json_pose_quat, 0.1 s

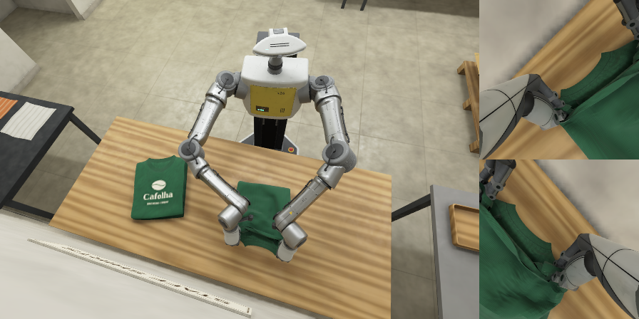R 739 -104 48, -42 -4 -91, 90 6 -42, 0, tips 17 41 134, 26 54 136, 8 55 138, -11 52 132. L 770 122 40, -41 11 -91, -88 24 42, 0, tips 18 -46 133, 26 -54 136, 7 -52 136, -11 -51 132. Base. Camera 937 9 1220, -44 -12 -89, -14 99 -6
{"right": {"position": [0.739, -0.104, 0.048], "rotation": [0.146, -0.666, -0.714, 0.161], "gripper": 0.000, "thumb": [0.017, 0.041, 0.134], "index": [0.026, 0.054, 0.136], "middle": [0.008, 0.055, 0.138], "ring": [-0.011, 0.052, 0.132]}, "left": {"position": [0.770, 0.122, 0.040], "rotation": [0.132, 0.594, -0.775, -0.172], "gripper": 0.000, "thumb": [0.018, -0.046, 0.133], "index": [0.026, -0.054, 0.136], "middle": [0.007, -0.052, 0.136], "ring": [-0.011, -0.051, 0.132]}, "base": [0.000, 0.000, 0.000]}

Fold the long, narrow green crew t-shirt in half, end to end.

{"right": {"position": [0.740, -0.104, 0.048], "thumb": [0.022, 0.081, 0.113], "index": [0.017, 0.029, 0.122], "middle": [0.005, 0.038, 0.128], "ring": [-0.011, 0.052, 0.131]}, "left": {"thumb": [0.022, -0.081, 0.113], "index": [0.017, -0.028, 0.122], "middle": [0.005, -0.039, 0.128], "ring": [-0.011, -0.052, 0.132]}}
